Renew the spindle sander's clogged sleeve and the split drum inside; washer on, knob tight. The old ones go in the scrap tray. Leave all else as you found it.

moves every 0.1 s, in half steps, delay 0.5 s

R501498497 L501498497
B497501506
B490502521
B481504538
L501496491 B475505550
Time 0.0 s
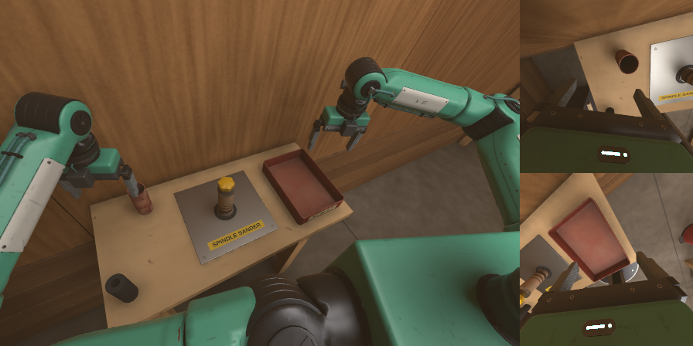C550 R565616373500600499599500511110e657576370 L426626326500600500599500511110e419600239

B473505553
B476505547
B485503531
hold
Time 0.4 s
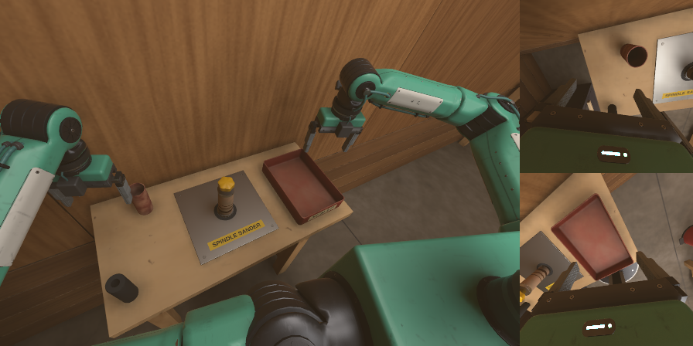C550 R560617370500600498599500515110e654576370 L423627318500600499599500515110e420600233

hold
R504502505
hold
hold
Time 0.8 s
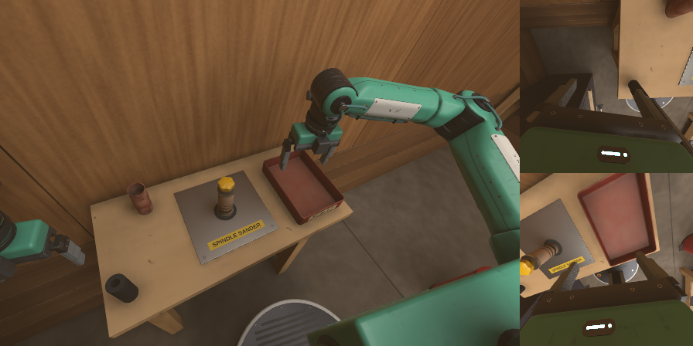C550 R541616353500600499596500529110e634576368 L414626281501600500596499529110e423601198

hold
hold
L503498501
hold
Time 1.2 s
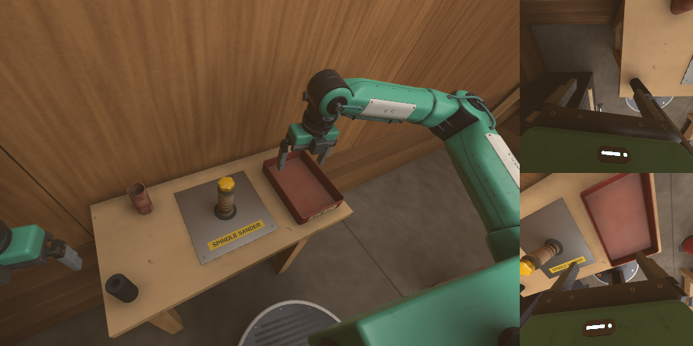C550 R541617354500600499596500529110e632576368 L414626282501600499596500529110e424600194

hold
R515496499500492500460 L512496504500510500460
R528492503500484500460 L524494515500520500460e493500517
R544488507500482500466 L545492529500530500466e488498529
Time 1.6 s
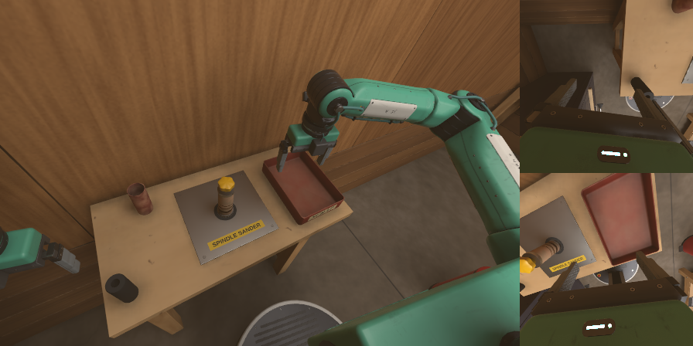C550 R541616353500600499596500530110e632576368 L414626281501600500596500530110e424600194

R556486509502482499500 L562488543501536502500
R549488507503482501500 L576488553501538502500
R532492502501484502500 L587488560500538500500
R515496499500490500500 L588488564499538498500
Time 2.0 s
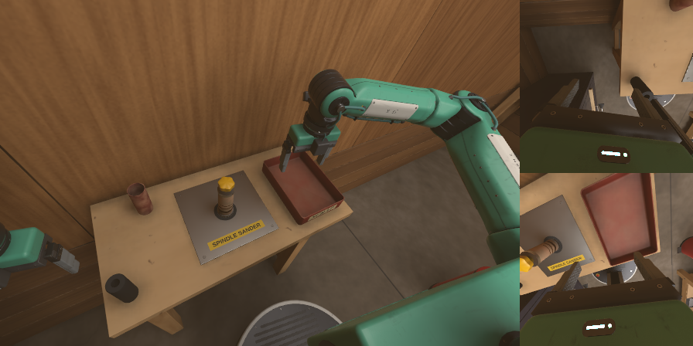C550 R542616353500600499594500533091e633576368 L415626282501600499597499525091e424600194

L588488564501540497500
R502498499 L588488564502540499500
L589488561502538499500e498420583
L592488562500538500500
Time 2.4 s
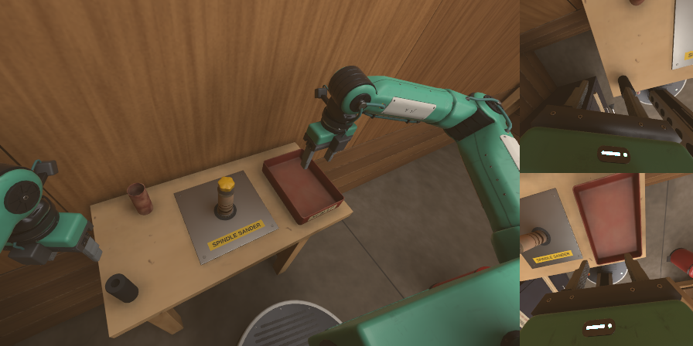C550 R552614355499600500589500546068e642576368 L429624292500600499600500499068e421596202

L590486563502538499500
L590490563501540497500
L590490563501540497500e520442601
L590490563502538499500
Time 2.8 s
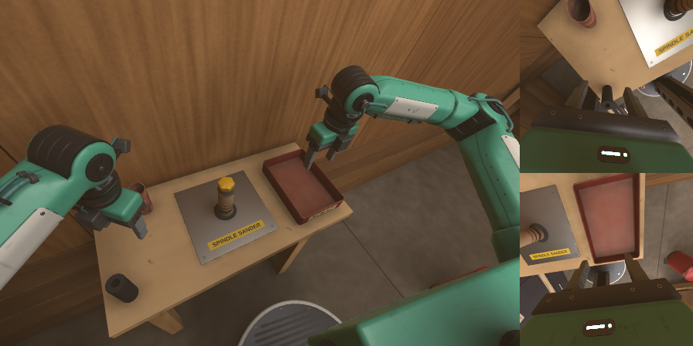C550 R553614355500600500588500548068e643576368 L447622305500600499595500470068e417583217

L592490562502538499500e541434600
L589492561502540499500
L583492559502540499500
L569496549501538497500
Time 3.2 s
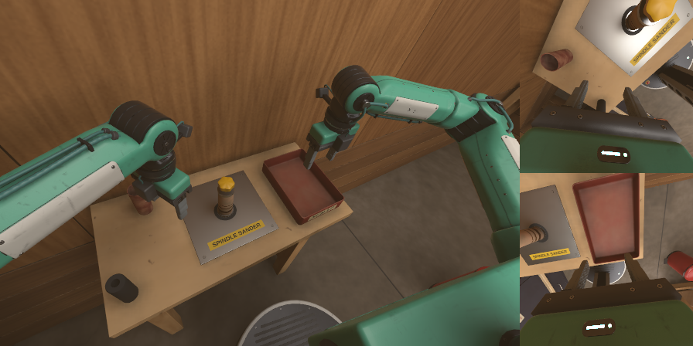C550 R553614355500600500588500548068e643576368 L463620317500600499585500447068e419565236

L554500535501536497500
L534504520502532499500
L518506511500526500500
L508506506500516500500
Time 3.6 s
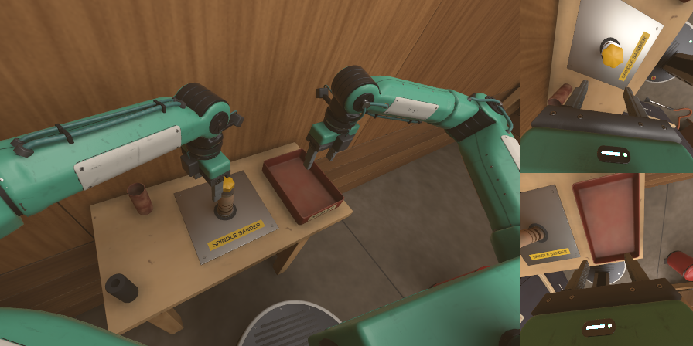C550 R553614355500600500588500548068e643577368 L484619333499600500563500423068e427552258

L504504501
L501502497502502499500
hold
hold
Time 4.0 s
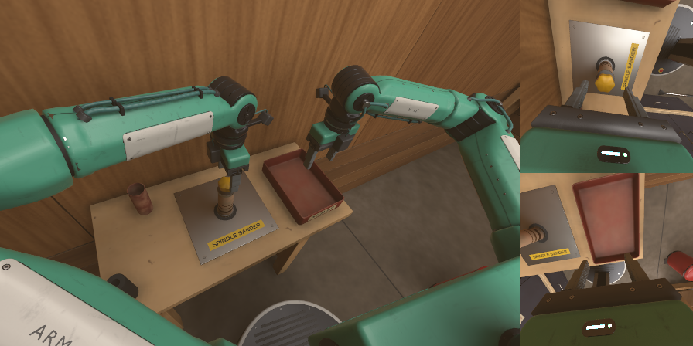C550 R553614356500600500588500548068e643576368 L493619340500600500542500409068e434549270

L502498499
hold
hold
R503498497 L503496497
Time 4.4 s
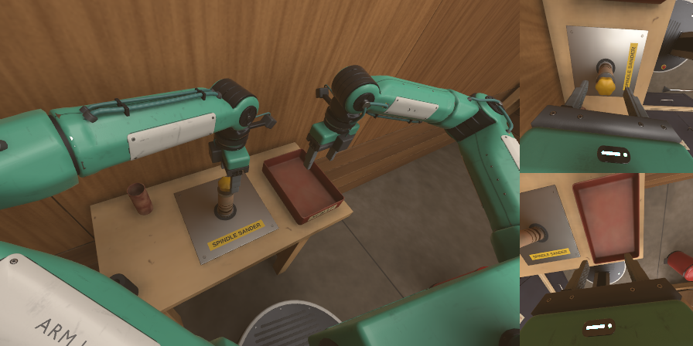C550 R553614355500600500588500548068e643576368 L494620340500600500537500407068e434549272

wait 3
L497506497500504500500
L492516496500510500500
L492530496500512500500
L497538497500512500500
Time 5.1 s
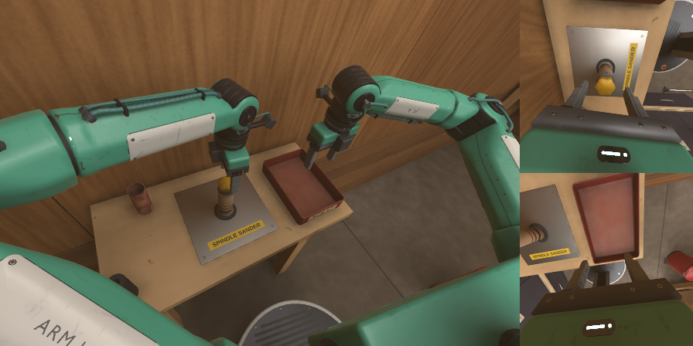C550 R553614355500600500588500548068e643576368 L494620340500600500537500407068e434549271

L501532497500512500500e504502511
L504520499501512502500e507492508
Le506494506
L501500497500502500500
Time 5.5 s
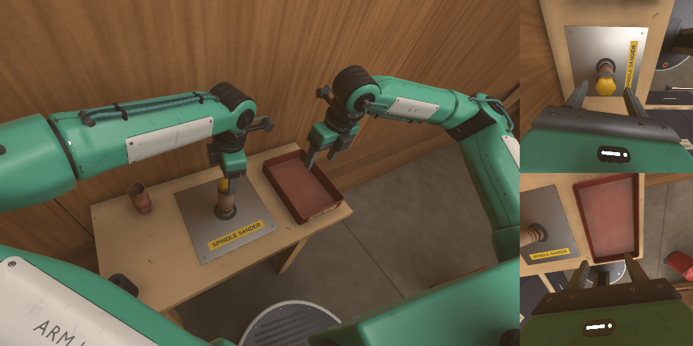C550 R553613355500600500588500548068e643576368 L493623340500600500533500405068e433550271

hold
L501498497500500500460
L502498499500500500460
L502498499500500500460
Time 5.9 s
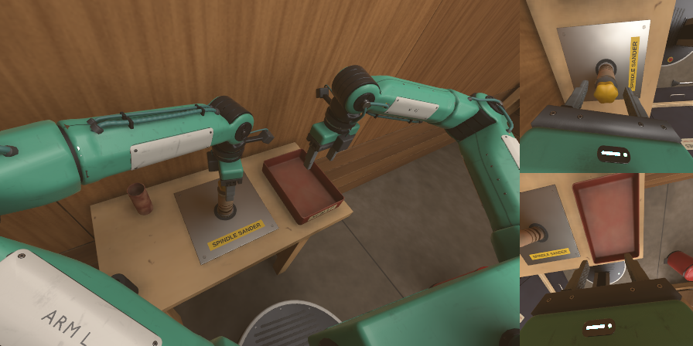C550 R553614355500600500588500548068e644576368 L492629340500600500524500403068e433551272

L503498497500500500461
hold
hold
L501498497500486500500
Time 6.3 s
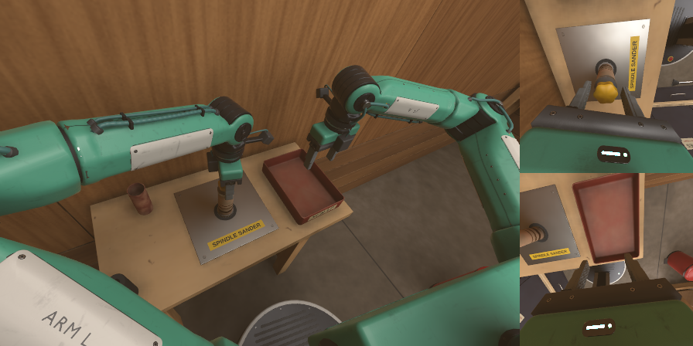C550 R553613355500600500588500548068e643576368 L492629340500600500524500403058e433551272

L501498497500470500500
L503498497500452500500
L503498497500436500500
L503498497500414500500
L503498497500398500500e511480503
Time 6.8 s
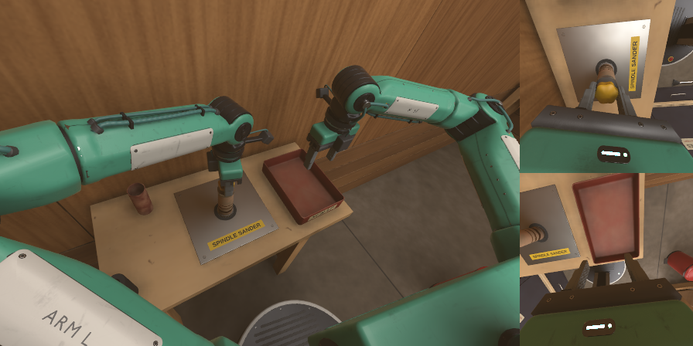C550 R553614355500600500588500548068e643576368 L492629340500600500525500403038e433551272

L503498495500390500500
L504498494500388500500
L504498494499388498500e518474503
L504498494499388498500
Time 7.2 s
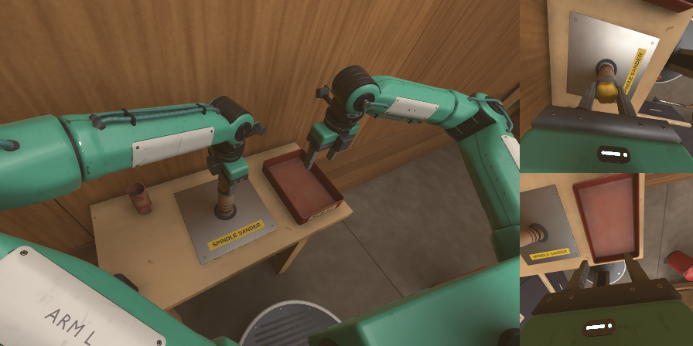C550 R553614355500600500588500548068e643576368 L492629340500600500561500421038e435548272

L506498494499388498500e506496504
L506498494499388498500e501502504
L507498496499388498500e499504504
L509498495499388498500e499504504
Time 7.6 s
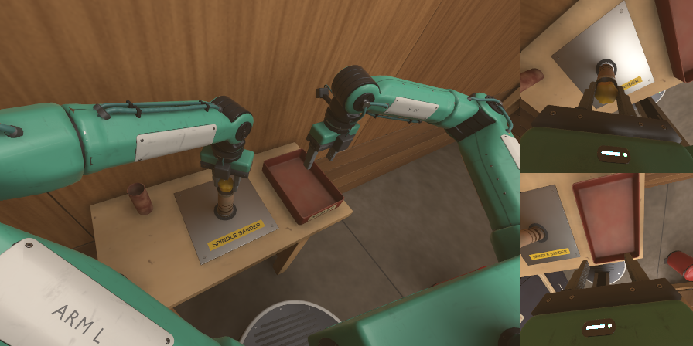C550 R553614355500600500588500548068e644576368 L492629340500600500599501489038e438543272

L509498495499388498500e497508505
L509498495499388498500e499506504
L510498497501388497500e508492504
L510498497501392497500e518478505
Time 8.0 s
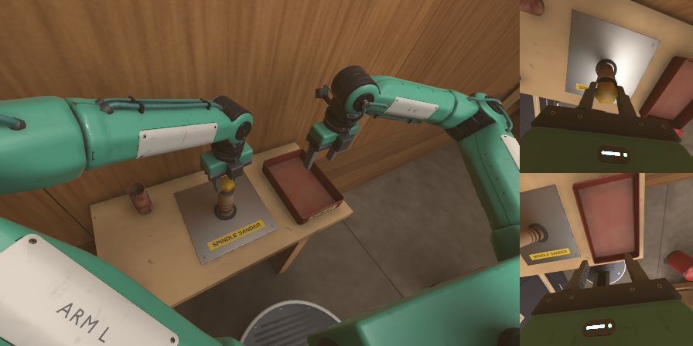C550 R553614355500600500588500548068e644576368 L491629340499600500582501557038e440539272

L510498499501412497500e518478505
R504498499 L510498499502436499513e514486504
L510498499502466499500e508494506
L506498500500488500500e504498505
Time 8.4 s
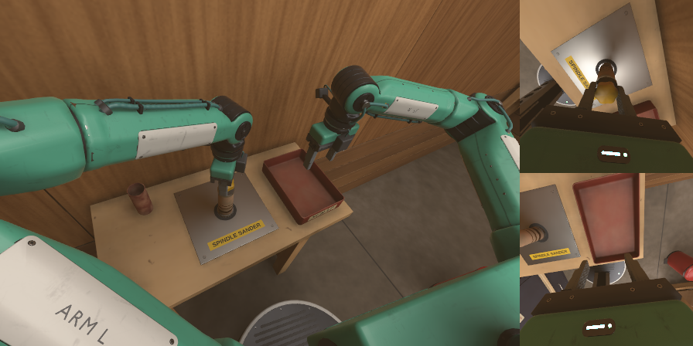C550 R553614355500600500588500548068e643576368 L491629340499600500513500599038e440540272

hold
L499500498500508500500
L501498497502546499500
L501498497502586499500
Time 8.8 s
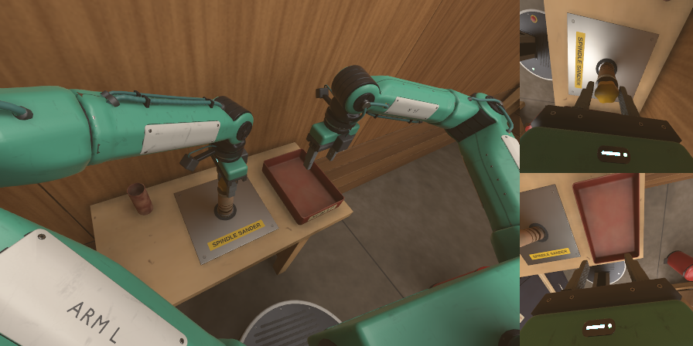C550 R553613355500600500588500548068e644576368 L492629340499600500448500585051e443535272

L499498498500606500500
L502498499500610500500e477538507
L502498499500612500500
L501500497500612500500
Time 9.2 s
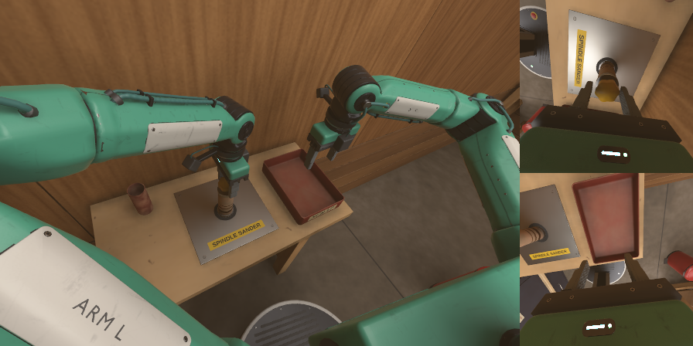C550 R553613355500600500588500548068e644576368 L492629340499600500448500585051e444535272

L501498497500610500500e485532505
L502498499500610500500
L502498499500610500500
L502498499502610499500e487526504
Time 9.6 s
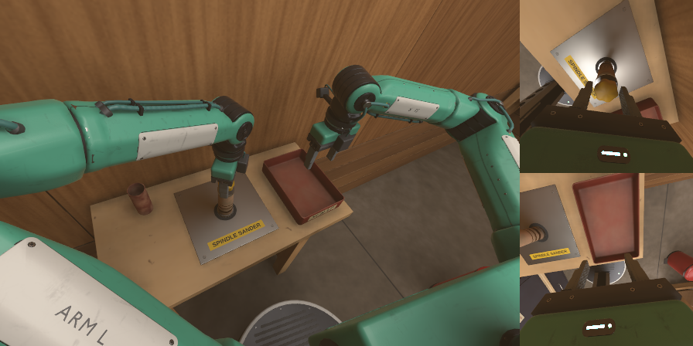C550 R553613355500600500588500548068e643576368 L492629340500600500527500596051e439541272

L501498497503612501500
L501498497501612502500e490526508
L501498497501610502500e502504506
L502498499500610500500
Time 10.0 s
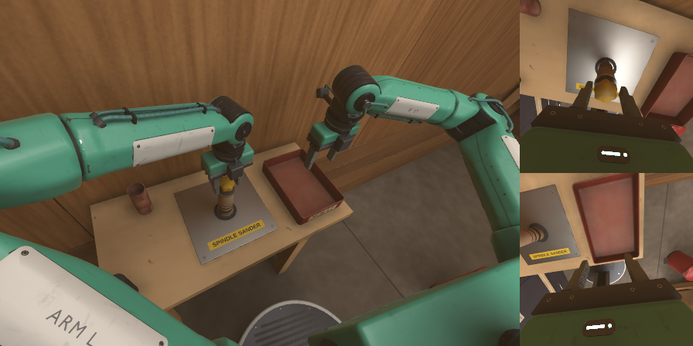C550 R553613355500600500588500548068e643576368 L492629340500600500589500546051e435547272

L504498499500610500500
L501498497500610500500e499504504
L499498498501612502500e503496503
L502498499501612502500
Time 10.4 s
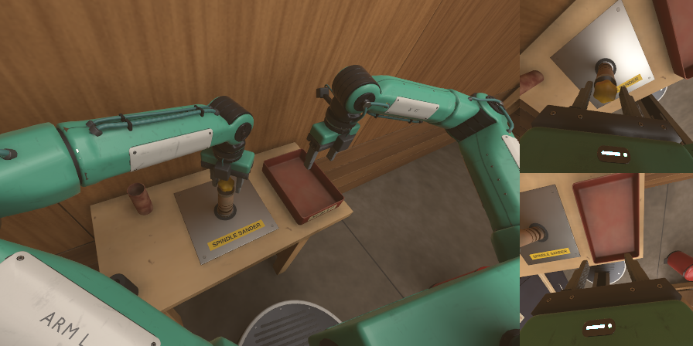C550 R553613355500600500588500548068e643576368 L492629340500600500594500465051e433552272

L504500499500610500500e501502504
L502498499500610500500e503496503
L501498497502610499500
L501498497502612499500e501502502
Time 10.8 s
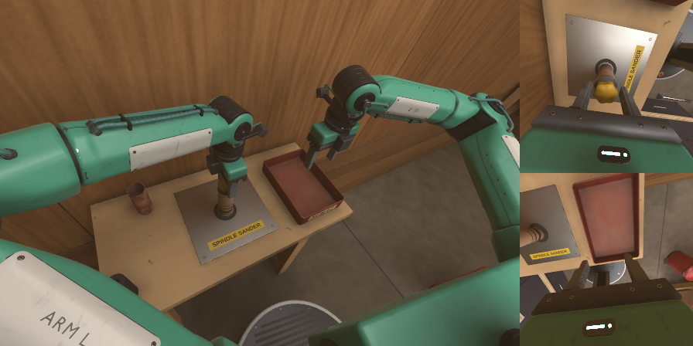C550 R553613355500600500588500548068e643576368 L492629340500600500539500408051e433552272

L501498497501612502500
L502496499501610502500
L502498499500610500500e501500504
L501500497500610500500e505490503
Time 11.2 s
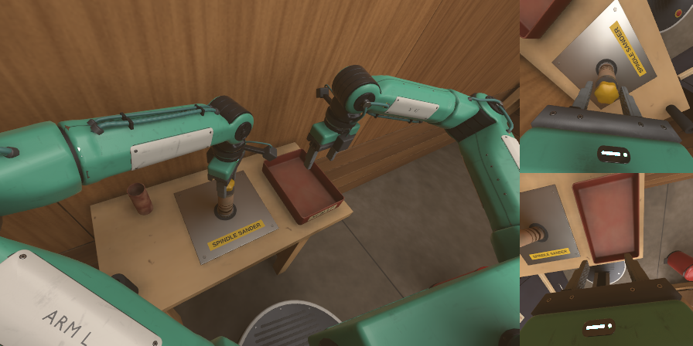C550 R553613355500600500588500548068e643576368 L492629340500600500468500405051e433552273

L503498497500612500500
L503498497500604500460
L500498500502570499460
L500498500502534499460
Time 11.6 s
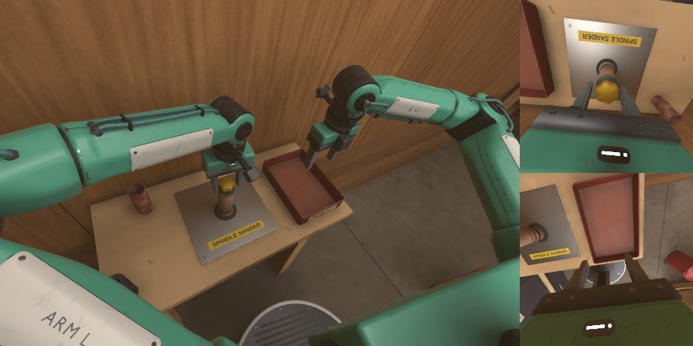C550 R553613355500600500588500548068e643576368 L492629340500600500405500468051e433553273

L506498498500512500490
L506498498500502500490
L506498498500500500490
hold
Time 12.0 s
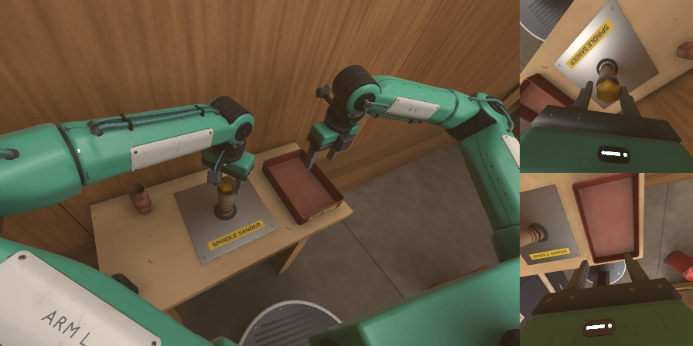C550 R553613355500600500588500548068e643576368 L492629340499600500410500543041e433553273

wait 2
L506498498500454500500
L506498498500410500500e508488504
L506498498500392500500
L506498498500390500500
L506498498500390500500
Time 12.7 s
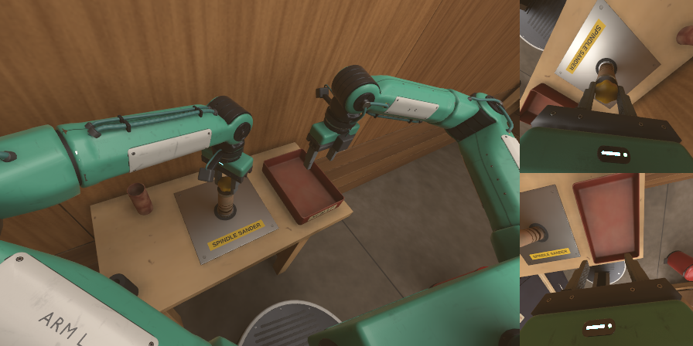C550 R553613355500600500588500548068e643576368 L492629340500600500414500552039e432553272

L506498498499390498500e511482503
L506498498499390498500
L506498498499390498500
L506498498499390498500
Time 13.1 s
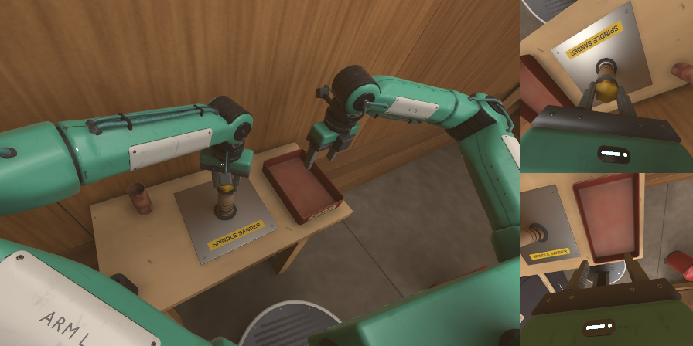C550 R553613355500600500588500548068e643576368 L492629340500600500401500513039e433551272

L506498498499388498500
L506498498499388498500e518478503
L506498498500390500500e501500504
L506498498500390500500
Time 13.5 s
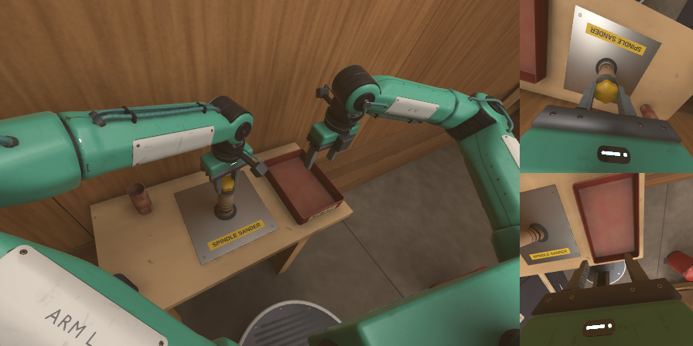C550 R553613355500600500588500548068e643576368 L492629340499600500428500430039e436546272

L506498498499390498500e497508505
L506498498502390499500e497506503
L506498498502390499500e497506505
L506498498502390499500e501502504
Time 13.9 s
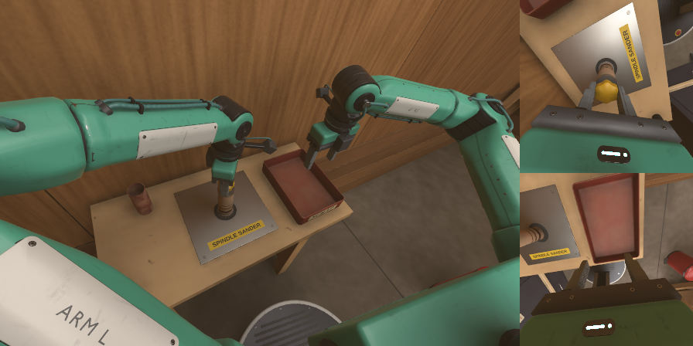C550 R553613355500600500588500548068e643576368 L492629340499600500501500400039e440539272

L506498498502390499500e505498503
L506498498502390499500e501502504
L506498498500390500500
L506498498500390500500e499504504
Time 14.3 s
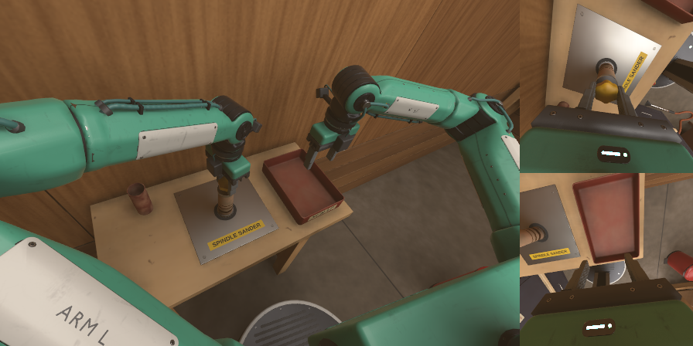C550 R553613355500600500588500548068e643576368 L492629340499600500572500431039e440540272

L506498498500390500500e499506504
L506498498500390500500e496510506
L506498498500390500500e502500506
L506498498500390500500e502502506
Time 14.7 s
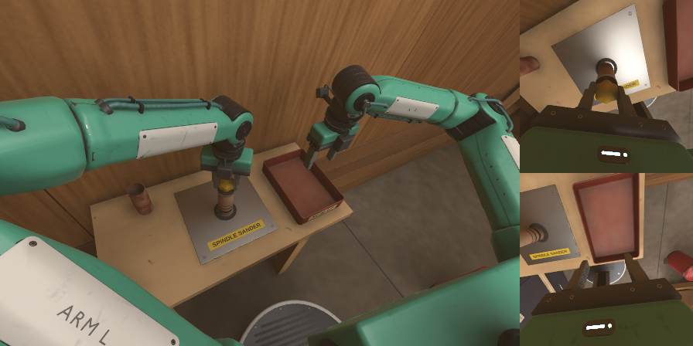C550 R553613355500600500588500548068e643576368 L492629340500600500600500504039e440540272

L506498498500390500500e502502506
L506498498500390500500
L506498498500394500500e518476505
L506498498500412500500
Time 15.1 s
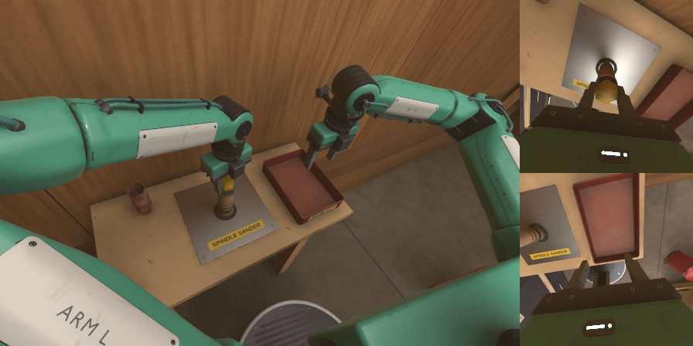C550 R553613355500600500588500548068e643576368 L492629340500600500567500575039e440540272

L506498498500436500512
L506498498500464500500
hold
hold
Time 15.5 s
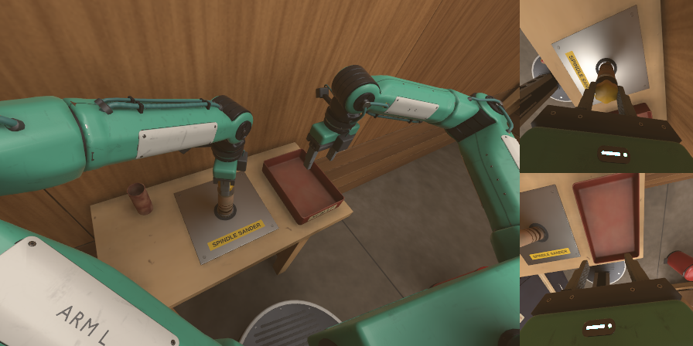C550 R553613355500600500588500548068e643576368 L492628340500600500493500600039e441538272

L501498497500508500500
L501498497500546500500
L501498497500586500500e477534506
L501500497500606500500
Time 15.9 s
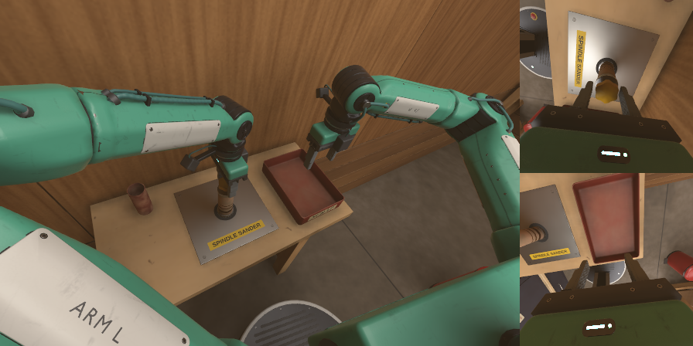C550 R553613355500600500588500548068e643576368 L492628340500600500447500585051e444534271

L500500500500610500500
L500498500502610499500
L501498497502610499500e482534504
L501498497500612500500
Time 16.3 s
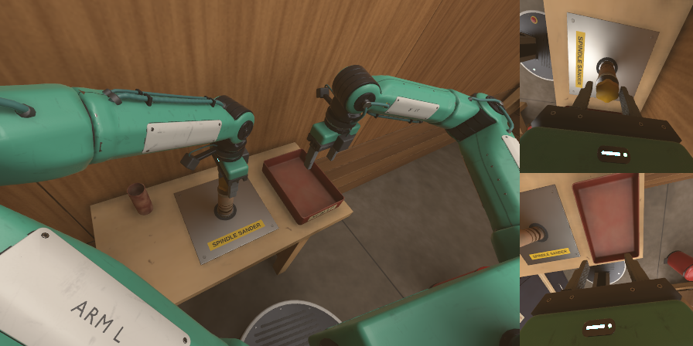C550 R553613355500600500588500548068e644576368 L492628340500600500459500591051e443535272

L501498497501612502500e486532509
L502498499501610502500
L502498499500610500500
L502498499500610500500e489528506
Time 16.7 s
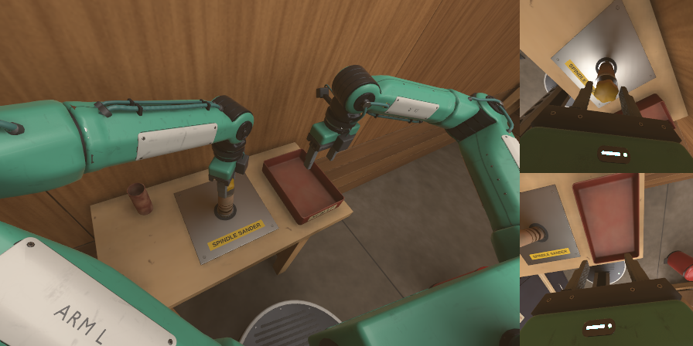C550 R553613355500600500588500548068e643576368 L492629340500600500537500593051e438542272

L502498499500610500500
L501500497500612500500e499504504
L501498497500612500500
L503498497503610501500
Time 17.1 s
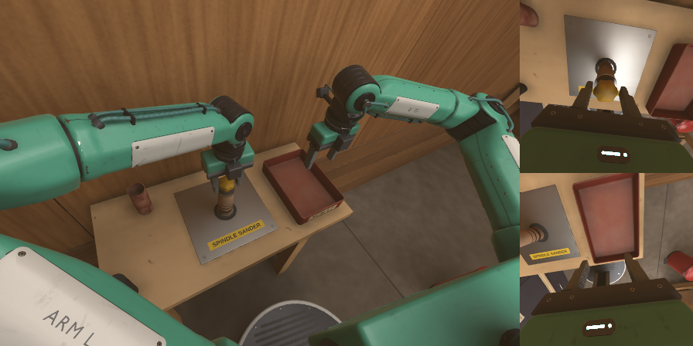C550 R553613355500600500588500548068e643576368 L492628340500600500589500545051e435548272

L502498499503610501500e501504504
L502498499500610500500e506496504
L502498499500610500500
L501498497501612502500e501502504
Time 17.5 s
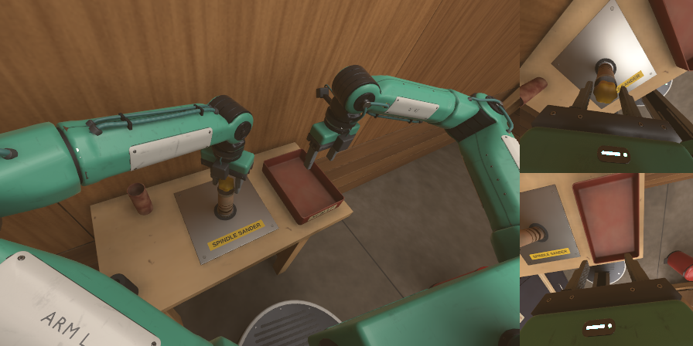C550 R553613355500600500588500548068e643576368 L492629340500600500590500456051e433552272

L501498497501612502500e503496503
L503498497500610500500
L502498499500610500500e502500506
L502498499502612499500
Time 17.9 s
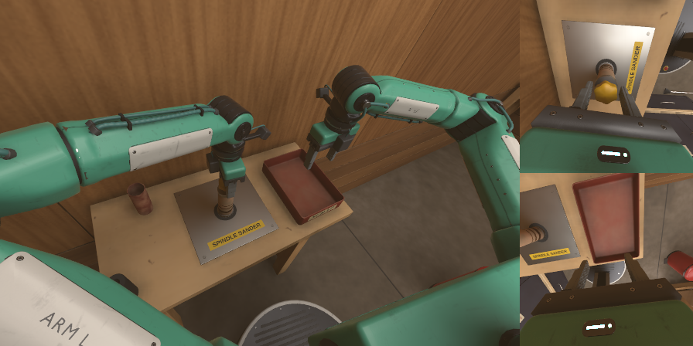C550 R553613355500600500588500548068e643576368 L492629340500600500529500404051e433552272

L502498499502612499500
L501500497500610500500e503498503
L501498497501610502500e508488504
L504496499503610501500
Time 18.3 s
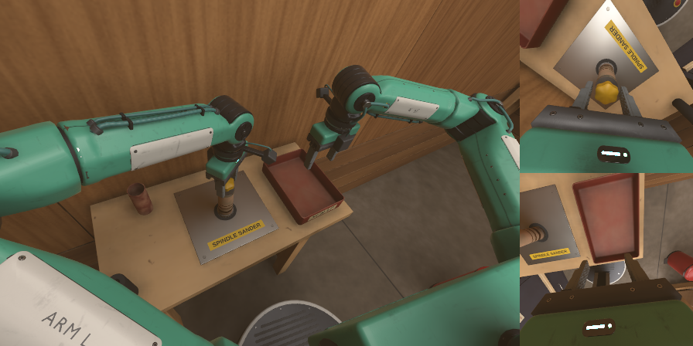C550 R553613355500600500588500548068e643576368 L492629340500600500458500409051e433552272

L501498497500604500460
L499498498500572500460
L505498496500534500460
L505498496500510500500
